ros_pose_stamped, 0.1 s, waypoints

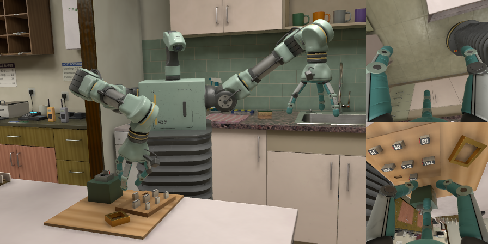R 515 -106 96, -20 -27 -94, 41 -89 17, 43, tips 0 -30 147, 26 15 147, -25 15 146. L 396 494 290, 0 0 -100, 0 -100 0, 142, tips 0 82 147, 71 -41 147, -71 -41 147. Camera 1620 144 463, -98 -7 -16, -6 100 -3
right_pose: {position: {x: 0.5152, y: -0.1059, z: 0.0960}, orientation: {x: 0.965, y: 0.198, z: -0.127, w: 0.116}}
right_gripper: {position: 0.0435}
right_thumb: {thumb_x: 0.0000, thumb_y: -0.0297, thumb_z: 0.1470}
right_index: {index_x: 0.0262, index_y: 0.0147, index_z: 0.1466}
right_middle: {middle_x: -0.0254, middle_y: 0.0149, middle_z: 0.1464}
left_pose: {position: {x: 0.3958, y: 0.4943, z: 0.2896}, orientation: {x: 1.000, y: 0.000, z: -0.001, w: 0.001}}
left_gripper: {position: 0.1421}
left_thumb: {thumb_x: 0.0000, thumb_y: 0.0820, thumb_z: 0.1466}
left_index: {index_x: 0.0711, index_y: -0.0410, index_z: 0.1465}
left_middle: {middle_x: -0.0711, middle_y: -0.0410, middle_z: 0.1465}

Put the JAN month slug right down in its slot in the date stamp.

right_pose: {position: {x: 0.5334, y: -0.0903, z: 0.0756}, orientation: {x: 0.948, y: 0.269, z: -0.119, w: 0.125}}
right_gripper: {position: 0.0424}
right_index: {index_x: 0.0263, index_y: 0.0147, index_z: 0.1466}
right_middle: {middle_x: -0.0244, middle_y: 0.0141, middle_z: 0.1457}
left_pose: {position: {x: 0.3955, y: 0.4944, z: 0.2897}, orientation: {x: 1.000, y: 0.000, z: -0.001, w: 0.001}}
